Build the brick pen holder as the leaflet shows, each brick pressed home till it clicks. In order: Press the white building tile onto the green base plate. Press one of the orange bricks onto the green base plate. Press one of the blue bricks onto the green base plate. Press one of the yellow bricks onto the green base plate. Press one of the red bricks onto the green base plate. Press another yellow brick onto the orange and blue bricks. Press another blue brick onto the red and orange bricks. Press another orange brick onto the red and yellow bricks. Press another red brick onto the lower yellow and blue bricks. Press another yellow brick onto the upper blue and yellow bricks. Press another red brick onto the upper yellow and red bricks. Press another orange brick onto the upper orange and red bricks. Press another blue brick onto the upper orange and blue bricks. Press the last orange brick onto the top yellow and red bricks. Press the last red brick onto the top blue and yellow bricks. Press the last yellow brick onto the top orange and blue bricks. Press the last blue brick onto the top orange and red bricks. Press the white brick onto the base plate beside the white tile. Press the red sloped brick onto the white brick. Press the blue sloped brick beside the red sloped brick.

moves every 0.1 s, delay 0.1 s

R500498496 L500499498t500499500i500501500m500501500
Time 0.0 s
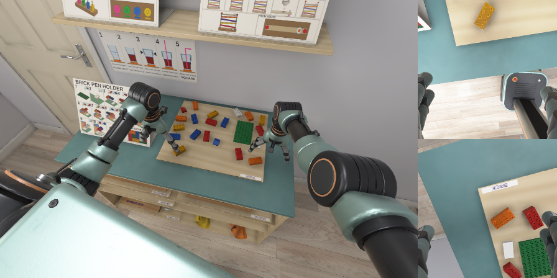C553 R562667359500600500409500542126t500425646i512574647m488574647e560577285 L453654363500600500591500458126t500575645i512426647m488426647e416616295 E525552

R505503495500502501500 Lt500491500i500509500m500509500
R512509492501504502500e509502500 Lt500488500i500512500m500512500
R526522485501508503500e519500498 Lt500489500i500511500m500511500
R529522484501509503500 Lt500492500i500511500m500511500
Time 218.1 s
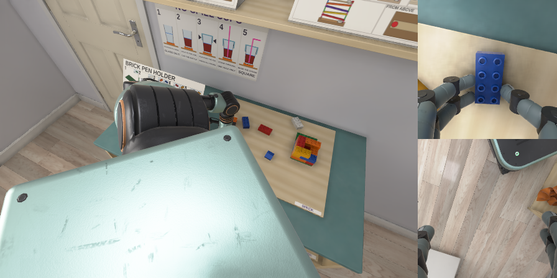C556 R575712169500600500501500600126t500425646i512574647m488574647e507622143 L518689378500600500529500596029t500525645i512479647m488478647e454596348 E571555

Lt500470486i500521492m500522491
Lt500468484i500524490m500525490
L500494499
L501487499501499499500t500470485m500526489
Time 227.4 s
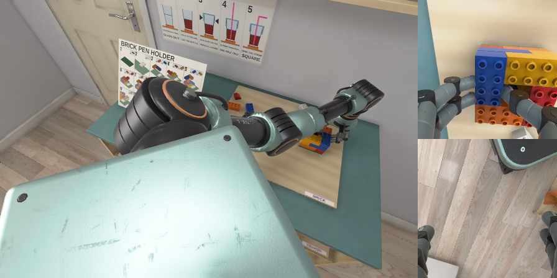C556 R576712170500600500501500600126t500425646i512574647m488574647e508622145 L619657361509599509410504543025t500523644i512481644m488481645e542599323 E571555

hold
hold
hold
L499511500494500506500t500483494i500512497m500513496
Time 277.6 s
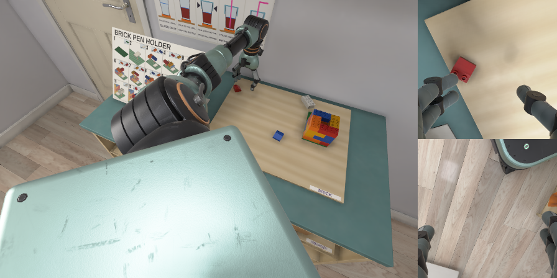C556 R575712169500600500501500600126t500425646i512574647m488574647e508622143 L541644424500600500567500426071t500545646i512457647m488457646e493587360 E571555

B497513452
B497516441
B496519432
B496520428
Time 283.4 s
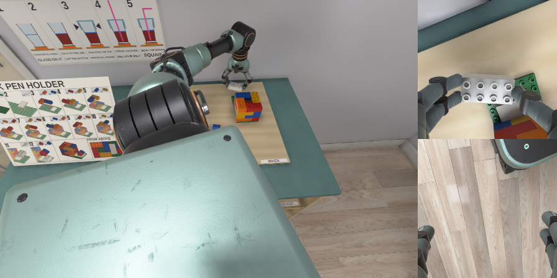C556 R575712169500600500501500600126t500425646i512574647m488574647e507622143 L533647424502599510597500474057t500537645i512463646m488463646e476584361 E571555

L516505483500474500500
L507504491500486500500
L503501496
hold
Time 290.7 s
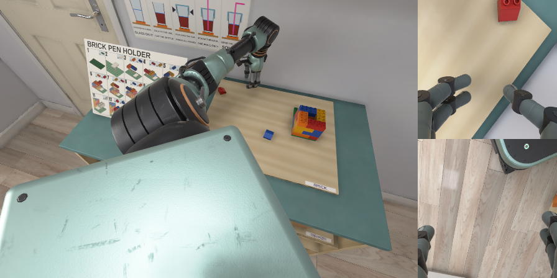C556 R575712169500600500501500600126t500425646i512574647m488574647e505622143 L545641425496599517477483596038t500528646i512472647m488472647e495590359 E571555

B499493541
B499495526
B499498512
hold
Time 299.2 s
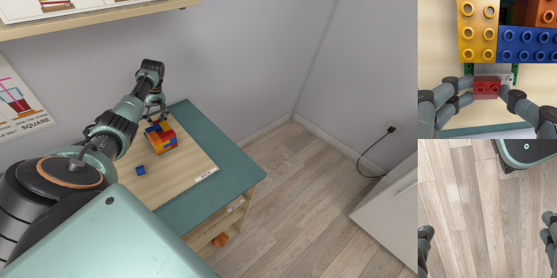C548 R597714216500600500448500585126t500425646i512574647m488574647e553624158 L441648411486599491420483443027t500521645i512477646m488477646e439592338 E539548

L499487499
L497492500
L495501501
L496503501
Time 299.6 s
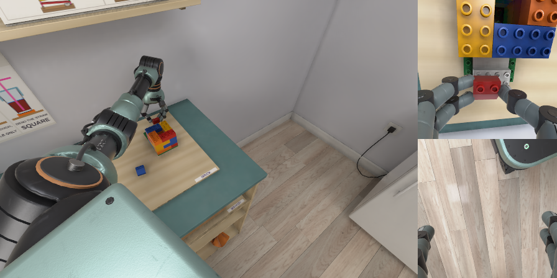C548 R597714216500600500448500585126t500425646i512574647m488574647e553624158 L440645412486599491420483443027t500521645i512477646m488477646e438592338 E539548

hold
L500499499
hold
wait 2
L499503499501500498500
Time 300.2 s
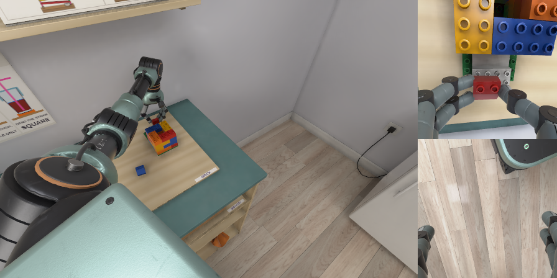C548 R597714216500600500448500585126t500425646i512574647m488574647e553624158 L440646412486599491420483443027t500521645i512477646m488477646e439591339 E539548

L499508499502500496500
L499510498
L500509498
L501506499
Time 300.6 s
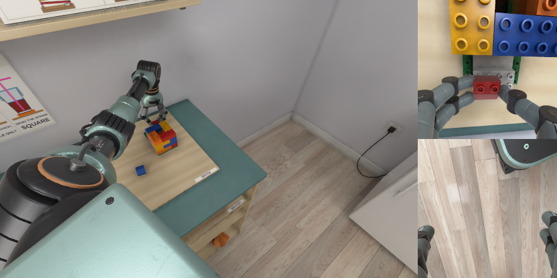C548 R597714216500600500448500585126t500425646i512574647m488574647e553624158 L439650412490599492419487443027t500521645i512477646m488477646e437592338 E539548

hold
L500499499
hold
Lt500483494i500515496m500515496
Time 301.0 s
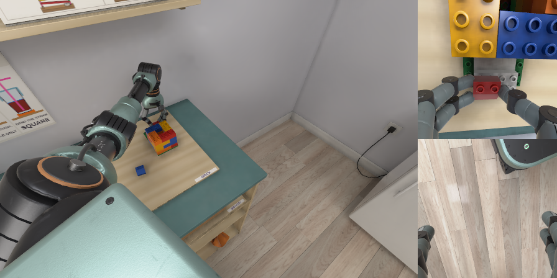C548 R597714216500600500448500585126t500425646i512574647m488574647e553624158 L439651412490599492419487443027t500521645i512477646m488477646e438592338 E539548

L500499498t500479491i500518494m500519494
L500501498500499500500t500478491i500519494
L500502499
L500503499
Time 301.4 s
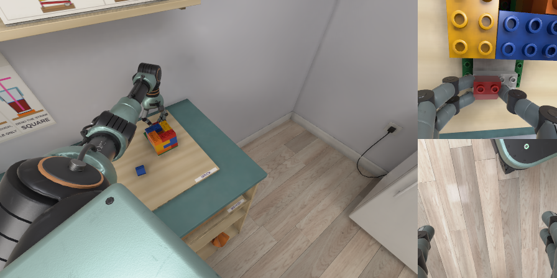C548 R597714216500600500448500585126t500425646i512574647m488574647e553624158 L439652412490599492420487442026t500521645i512478646m488478646e437593337 E539548

L500504499
L500506498
L500508498501500499500
L499509499
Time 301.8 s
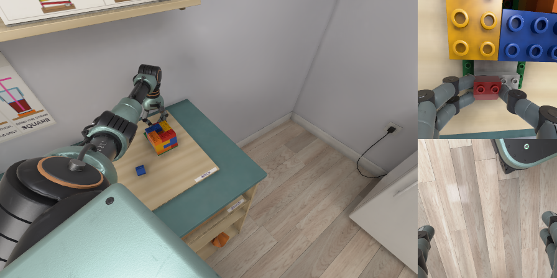C548 R597715216500600500448500585126t500425646i512574647m488574647e553625158 L439653413490599493420487442026t500521645i512478646m488478646e438593338 E539548

L499508499500500499500
hold
hold
L500504499499500500500t500483494i500514496m500514496
L500501499498500501500t500494498i500505499m500505499
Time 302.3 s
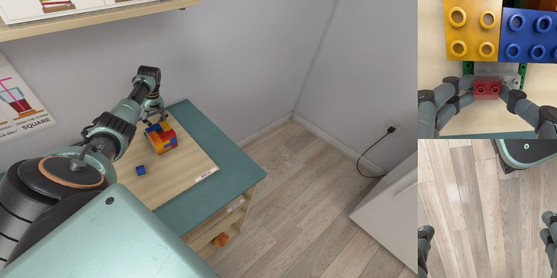C548 R597715217500600500448500585126t500425646i512574647m488574647e553625159 L439653413491599494419489442026t500521645i512478646m488478646e437593338 E539548

L500499499t500501500i500499500m500499500
L499498499t500502500i500498500m500498500
L499498498t500502500i500497500m500497500
L499495498t500503500i500496500m500496500
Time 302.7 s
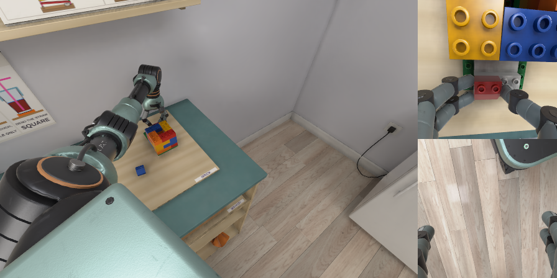C548 R597714216500600500448500585126t500425646i512574647m488574647e553625158 L439653412490599492419487442030t500523645i512476646m488476646e438593338 E539548

L500481498t500506500i500495500m500495500
L501466498t500504500i500498500m500498500
L503456494501501500500t500502500
L507455488501502499500m500501500
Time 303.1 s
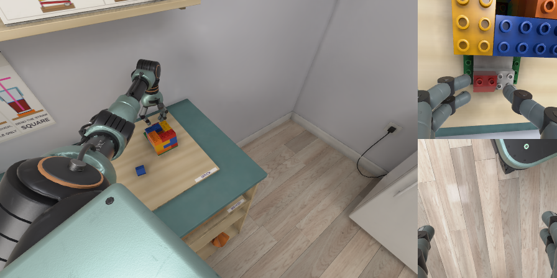C548 R597714216500600500448500585126t500425646i512574647m488574647e553624158 L439646412490599492419487442039t500528645i512472647m488472646e436591337 E539548

L513461478501503498500
L518472471501504497500
L521481466501505497500
L521489466501504497500
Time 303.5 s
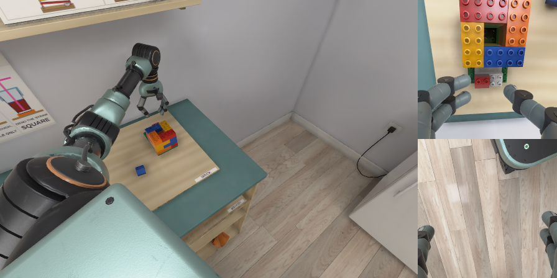C548 R597714216500600500448500585126t500425646i512574647m488574647e553624158 L445630404492600495417490445039t500529645i512472647m488472646e425591334 E539548

L522495465501504497500
L522500466501505497500
L521506467501505497500
L521510467500504496500
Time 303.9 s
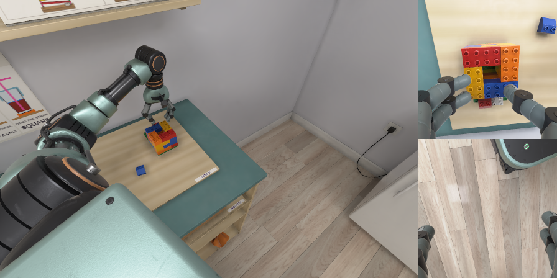C548 R597714216500600500448500585126t500425646i512574647m488574647e553624158 L454628390494600498413494451039t500529645i512472647m488473646e413588328 E539548

L522514466500504496500
L520518469501504496500
L515523476501503497500
L509526485500502498500
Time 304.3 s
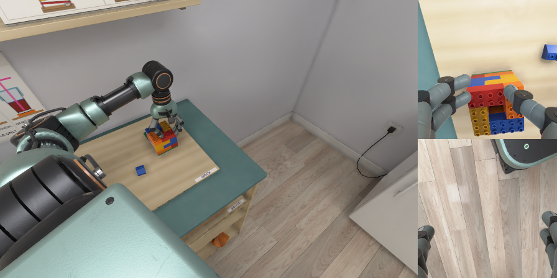C548 R597714216500600500448500585126t500425646i512574647m488574647e553625158 L463634377499600500410499457039t500529645i512472647m488473646e406585323 E539548

L505527493
L501523498
L500513499
hold
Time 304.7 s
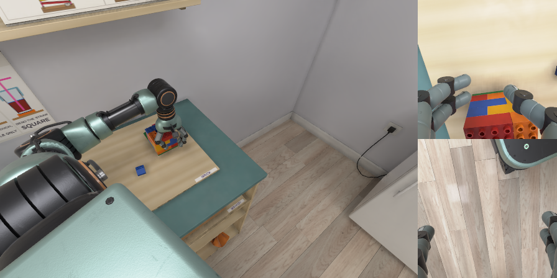C548 R597714216500600500448500585126t500425646i512574647m488574647e553625158 L465645373500600500409500459039t500529645i512472647m488473646e407592320 E539548

hold
hold
R500498499 L500497499
R500493499e500493500 L500492499e501494500
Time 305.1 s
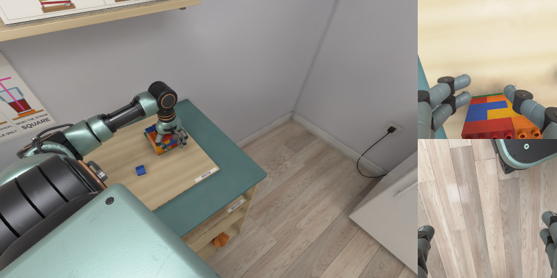C548 R597714216500600500448500585126t500425646i512574647m488574647e553625158 L465646373500600500409500459039t500529645i512472647m488473646e407593319 E539548

R500486499e500486500 L500485499e501487500
R500480499e500480500 L499479499e500481500
R500475499e501478498 L499474499e499476501
R500473499e501477498 L500472499e499475502
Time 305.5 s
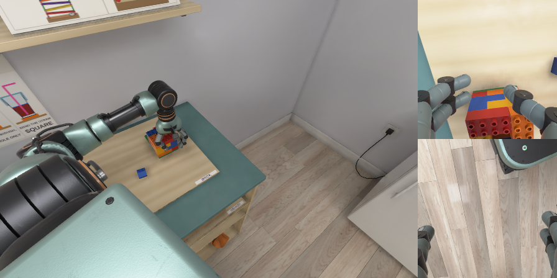C548 R597714216500600500448500585126t500425646i512574647m488574647e553626158 L465646373500600500409500459039t500529645i512472647m488473646e407594319 E539548

R500476499e500478499 L500475499e500477501
R500479500e500480500 L500479499e500480500
R500480500e500480500 L499480499e500481500
R500479500e500479500 L500479499e500480500
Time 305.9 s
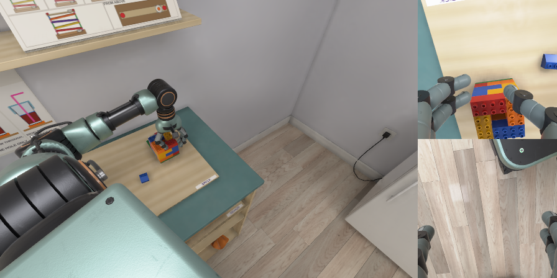C548 R597713216500600500448500585126t500425646i512574647m488574647e553625157 L465645373500600500409500459039t500529645i512472647m488473646e407593320 E539548

R500480499e500479500 L500479499e500480500
R499479499e500480500 L500478499e500480500
R499479499e500480500 L500478499e500480500
R500480499e500480500 L500479498e500480500
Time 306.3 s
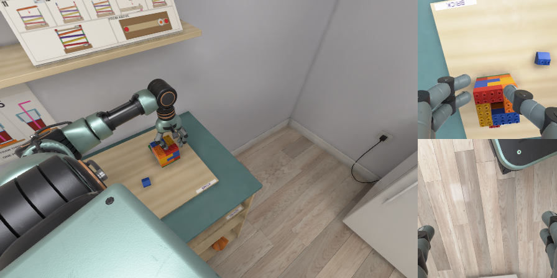C548 R597712216500600500448500585126t500425646i512574647m488574647e553625157 L465644374500600500409500459039t500529645i512472647m488473646e407593320 E539548

R500481499e500480501 L500480498e500481499
R500483499e499480502 L499483499e501483498
R500489499e499485503 L499489499e502489498
hold
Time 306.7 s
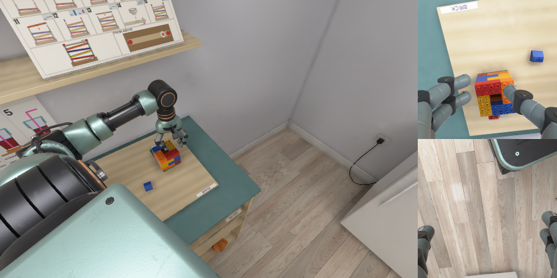C548 R597714216500600500448500585126t500425646i512574647m488574647e553625157 L465646374500600500409500459039t500529645i512472647m488473646e407593320 E539548

hold
hold
hold
hold
L494508495500500501500
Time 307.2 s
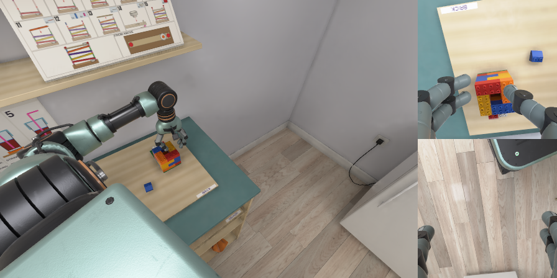C548 R597714216500600500448500585126t500425646i512574647m488574647e553624158 L465646373500600500409500459039t500529645i512472647m488473646e408593319 E539548

L487520491500500502500
L475530484499500504500
L466534479498500505500
L462537477497501506500
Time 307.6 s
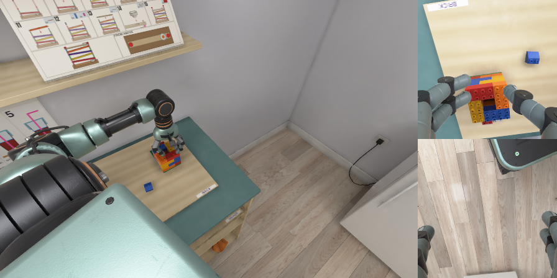C548 R597714216500600500448500585126t500425646i512574647m488574647e553624158 L460654370497600499409497459039t500529645i512472647m488473646e403591317 E539548

L462539476497500506500
L463539477498500505500
L465537479498500505500
L474531484499500504500
